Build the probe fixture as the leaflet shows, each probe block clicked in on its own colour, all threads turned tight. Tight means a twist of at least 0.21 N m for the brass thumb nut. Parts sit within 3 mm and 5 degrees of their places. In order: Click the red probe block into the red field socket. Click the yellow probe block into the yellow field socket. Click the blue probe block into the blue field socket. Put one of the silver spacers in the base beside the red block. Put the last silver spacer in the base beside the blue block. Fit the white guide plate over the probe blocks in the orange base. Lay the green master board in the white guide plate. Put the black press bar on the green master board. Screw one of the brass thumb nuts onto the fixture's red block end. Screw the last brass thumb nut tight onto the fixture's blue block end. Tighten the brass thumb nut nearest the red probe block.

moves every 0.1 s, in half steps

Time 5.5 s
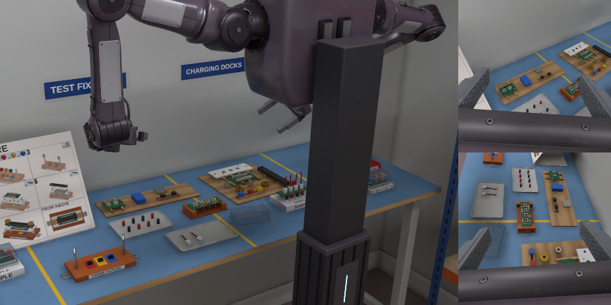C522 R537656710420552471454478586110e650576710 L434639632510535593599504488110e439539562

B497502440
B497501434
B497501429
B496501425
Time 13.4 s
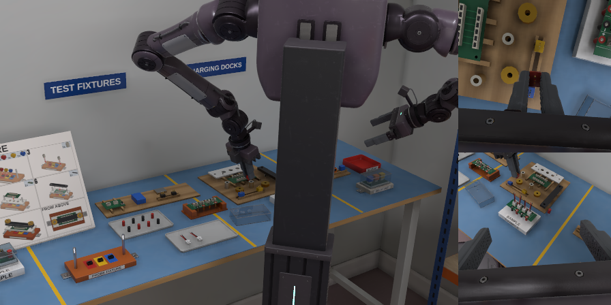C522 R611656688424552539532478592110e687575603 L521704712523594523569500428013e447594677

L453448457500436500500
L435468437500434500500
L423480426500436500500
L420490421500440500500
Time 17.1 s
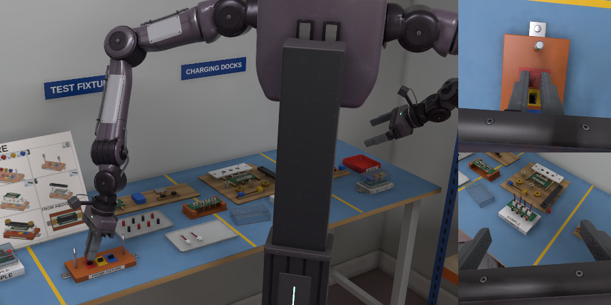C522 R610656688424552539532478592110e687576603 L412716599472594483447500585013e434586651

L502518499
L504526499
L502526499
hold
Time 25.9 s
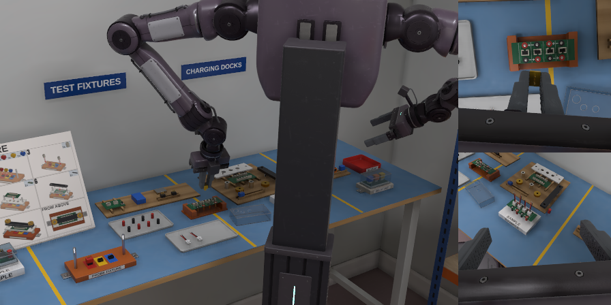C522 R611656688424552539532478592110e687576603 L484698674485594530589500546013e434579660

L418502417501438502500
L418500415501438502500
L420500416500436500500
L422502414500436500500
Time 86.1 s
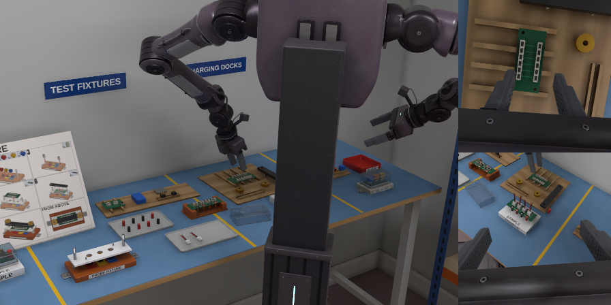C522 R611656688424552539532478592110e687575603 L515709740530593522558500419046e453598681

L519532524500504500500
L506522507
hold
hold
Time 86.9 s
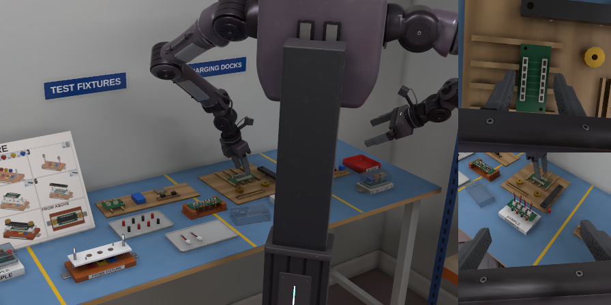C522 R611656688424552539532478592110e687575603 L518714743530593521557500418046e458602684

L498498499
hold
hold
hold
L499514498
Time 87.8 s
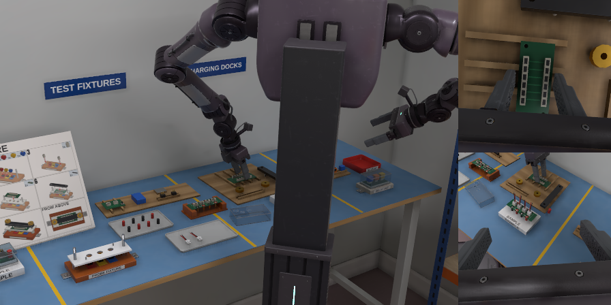C522 R611656688424552539532478592110e687575603 L517719744530593521557500418046e461605684

hold
hold
L498498499500500500482
hold
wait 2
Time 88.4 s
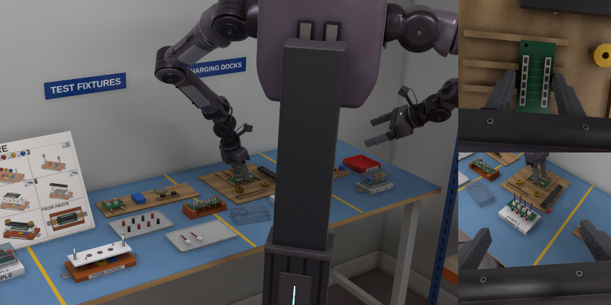C522 R611656688424552539532478592110e687575603 L517720744530593521557500418044e461605684

hold
hold
L499496498
L499480498
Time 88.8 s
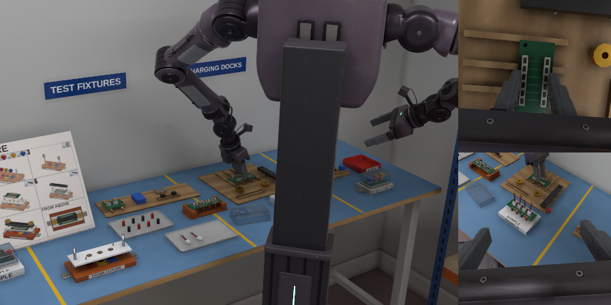C522 R611656688424552539532478592110e687575603 L517719743530593521557500418033e461605684

L499458498500498500500
L493434491500486500500
L484422480500470500500
L467436455500450500500
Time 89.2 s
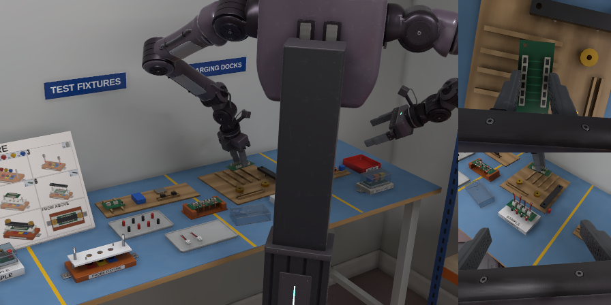C522 R611656688424552539532478592110e687575603 L515705741526593526570500429033e452598681

L451456435500438500500
L439474422500440500500
L435486416500446500500
L434496413500446500500
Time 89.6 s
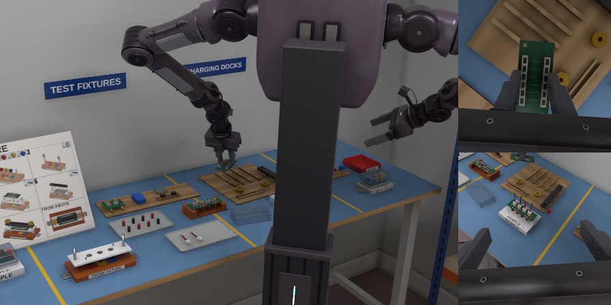C522 R610656688424552539532478592110e687575603 L501699723512593535594500466033e441589670

L433500411500446500500
L433502411500444500500
L433500411502442499500
L433500411500442500500
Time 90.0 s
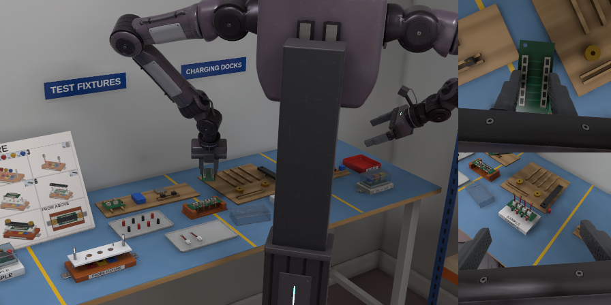C522 R610656688424552539532478592110e687576603 L486700703496593537600500510033e435580662

L433502411500442500500
L435502408500440500500
L435500408501440502500
L434500406501442502500
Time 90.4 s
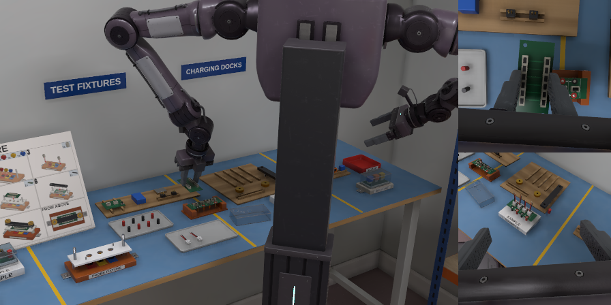C522 R610656688424552539532478592110e687576603 L472700684480593531585500553033e433575659

L434502406500442500500
L435502408500442500500
L434500406500440500500
L436500406500440500500
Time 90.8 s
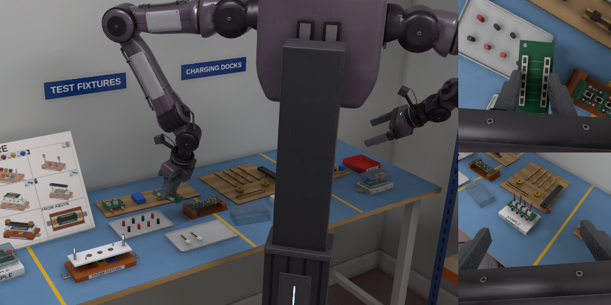C522 R610656688424552539532478592110e687576603 L457700663469593519552500585033e432570658

L436500406500440500500
L438500405500442500500
L437500403500442500500
L437500403500440500500
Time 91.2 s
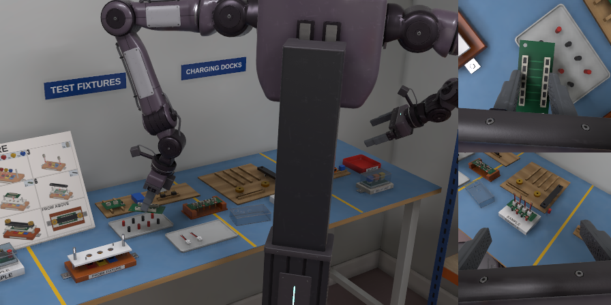C522 R610656688424552539532478592110e687576603 L443700642463593504510500600033e432567657

L440500405500440500500
L442502404500440500500
L440500405500442500500
L440500405498446501500
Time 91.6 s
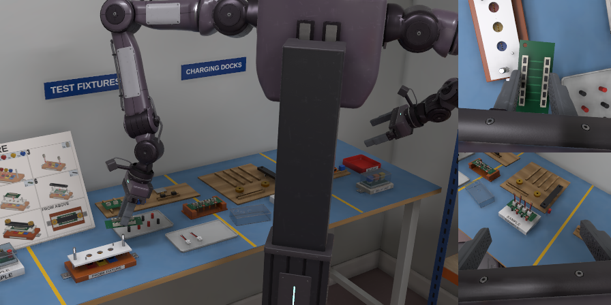C522 R610656688424552539532478592110e687576603 L429701621465593488465499594033e431566657

L444502410500454500500
L447508413500470500500
L452516426500482500500
L471530454
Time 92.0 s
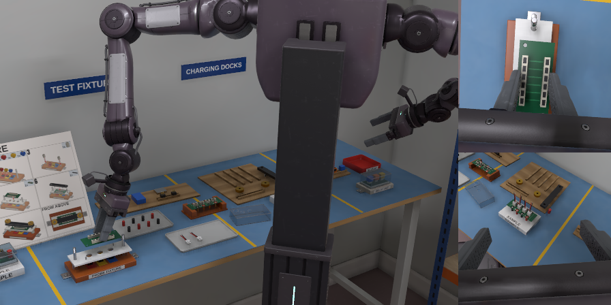C522 R610656688424552539532478592110e687576603 L418704604469593480446500584033e431571654

L491538482
L499526496
hold
hold
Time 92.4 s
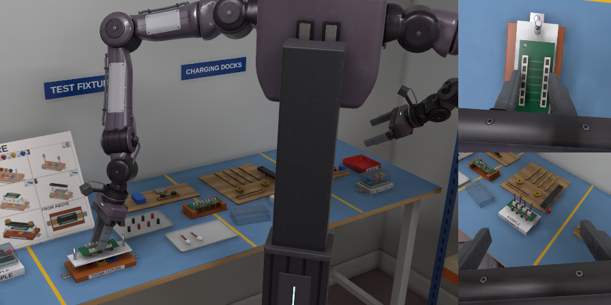C522 R610656688424552539532478592110e687576603 L418708603469593480447500584033e432576652

hold
L502500499
L502504499
L502508499
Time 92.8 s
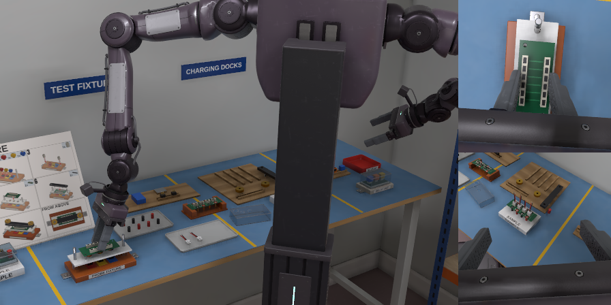C522 R610656688424552539532478592110e687576603 L418709603468593480447500585033e432576652

L502510499
L504512499e503512503
L501510498
L500506500
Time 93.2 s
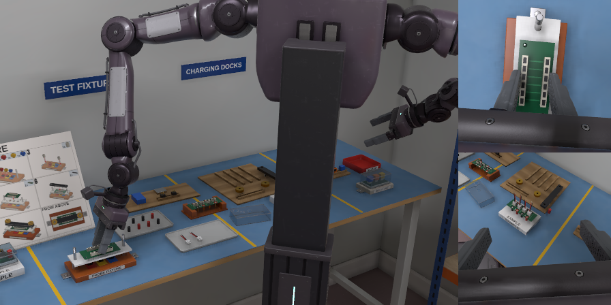C522 R610656688424552539532478592110e687576603 L418711603469593480447500584033e432579652

hold
hold
L499502498
L499506498500500500510
L501504498500500500509
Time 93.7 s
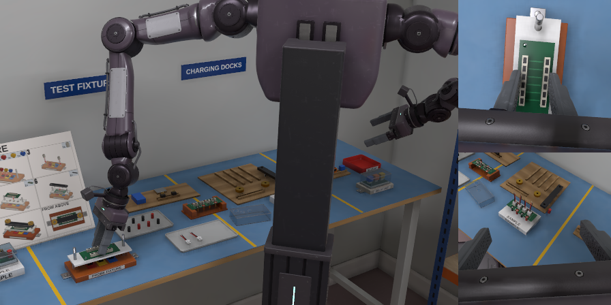C522 R610656688424552539532478592110e687576603 L418712603469593480446500584033e432580651

L502502499
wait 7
L501500498
hold
hold
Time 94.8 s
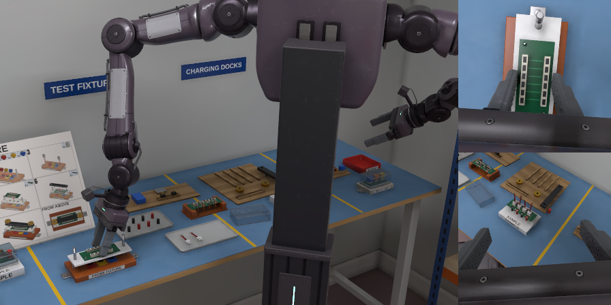C522 R610656688424552539532478592110e687576603 L418712603468593480447500584042e432580651

L501478496
L504454499502500499497
L513440515
L531440535500502500500
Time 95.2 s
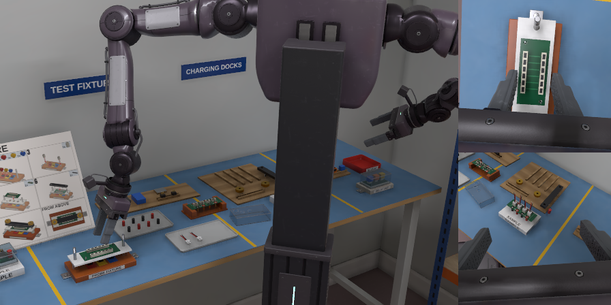C522 R610656688424552539532478592110e687576603 L420702606469593481447499585039e431572654

L551460556500508500500
L564486573500514500500
L570498580500520500500
L571500582501526502500
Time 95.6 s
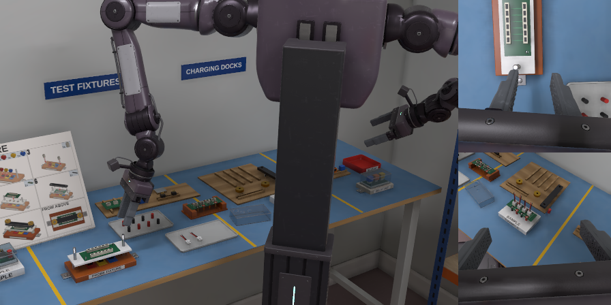C522 R610656688424552539532478592110e687576603 L435699622466593485458500591039e431564657

L571500582501528502500
L570500580500528500500
L570500580500528500500
L571500582500528500500
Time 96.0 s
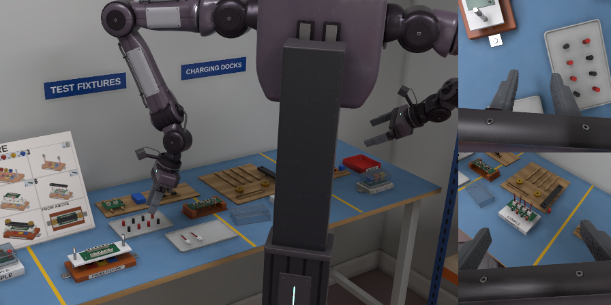C522 R610656688424552539532478592110e687576603 L450699641463593492479500598039e432567658

L571500582500528500500
L571500582500528500500
L571500582500528500500
L570500580500526500500
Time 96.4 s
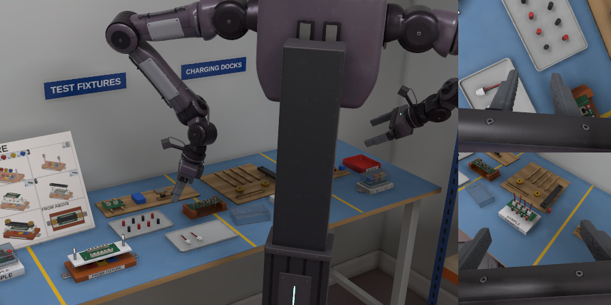C522 R610656688424552539532478592110e687576603 L466699659463593500500500600039e433577659

L570500580500524500500
L570502580501522502500e535578530
L570502580501524502500
L570502580500528500500
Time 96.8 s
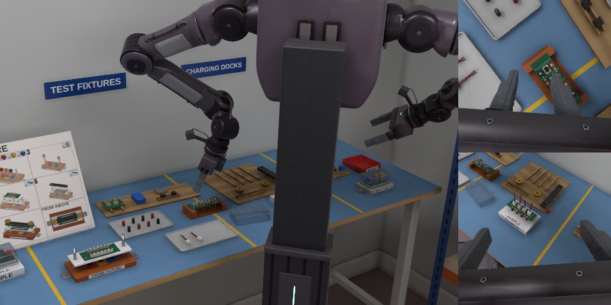C522 R611656688424552539532478592110e687576603 L482699678463593508519500598039e441593665

L570504578500532500500
L570506580501534502500
L570508580501534502500
L570510580500532500500
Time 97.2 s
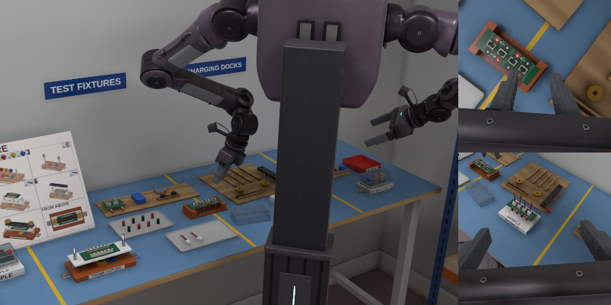C522 R611656688424552539532478592110e687575603 L498701696466593516544500590039e452605672

L570510580500530500500
L571510582502530499500
L572510579502530499500
L572510579500528500500
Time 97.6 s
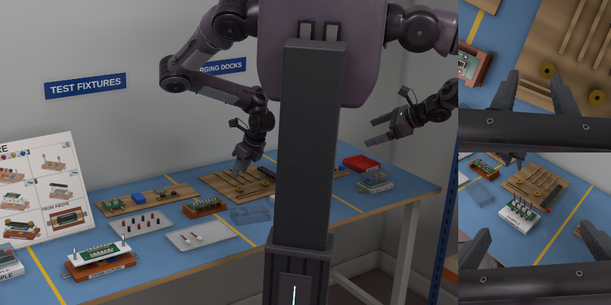C522 R611656688424552539532478592110e687575603 L515704715470592524563500578039e464611681

L572510579500528500500
L570510578502528499500
L570508580502528499500
L570508580499526498500
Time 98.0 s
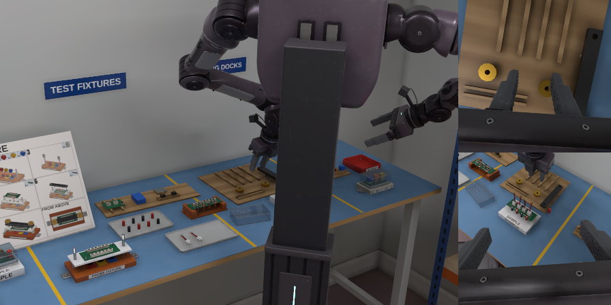C522 R611656688424552539532478592110e687575603 L531706733475592530578501563039e477612690

L569512576499518498500
L563518569502512499500
L543528548
L522532525
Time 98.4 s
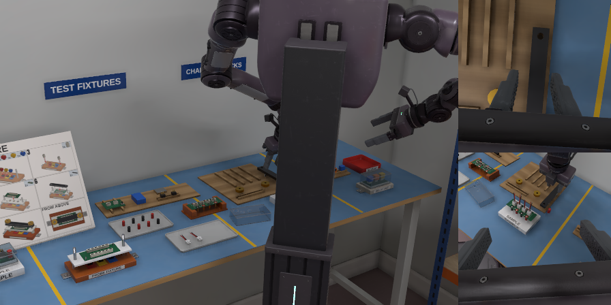C522 R611656688424552539532478592110e687575602 L543711747478592531582501557039e493611696

L506522507
hold
hold
hold
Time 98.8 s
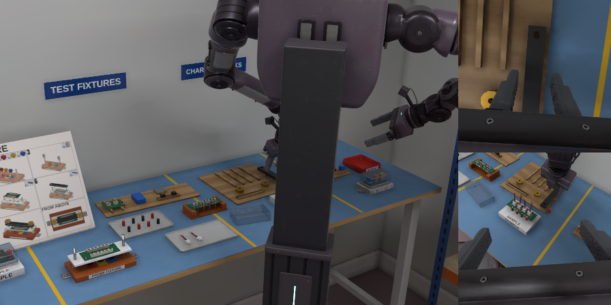C522 R611656688424552539532478592110e687575603 L543713748478592532582500557039e496612696

hold
hold
L497500497
hold
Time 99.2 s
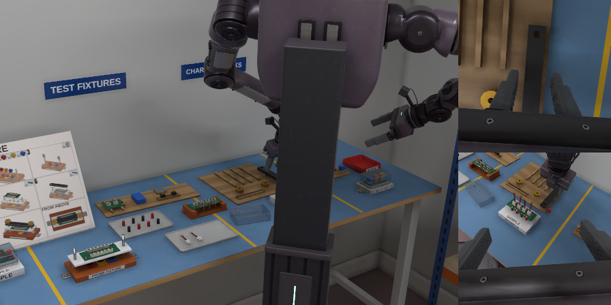C522 R611656688424552539532478592110e687575602 L543713747478592532582500557039e495612696

hold
hold
hold
L496512499
L494526500
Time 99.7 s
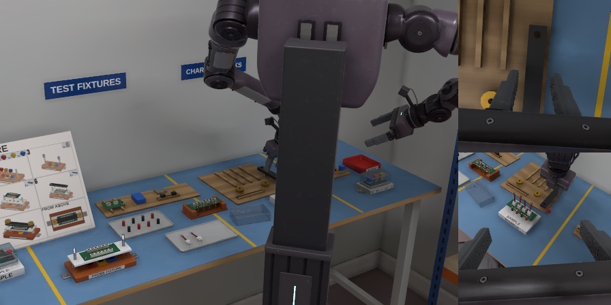C522 R611656688424552539532478592110e687575602 L543715747478592532582500557039e496612696

L496528499
L498520499
L498508499
hold
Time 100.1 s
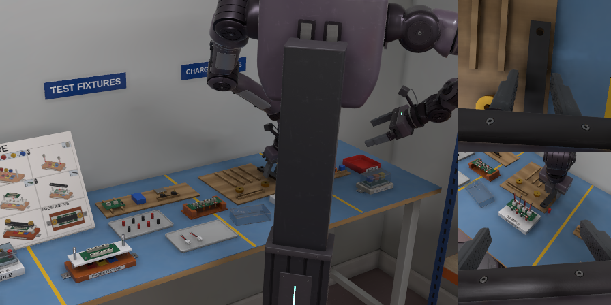C522 R611656688424552539532478592110e687575602 L543719748478592532582500557039e498613695

hold
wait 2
L498498501
hold
hold
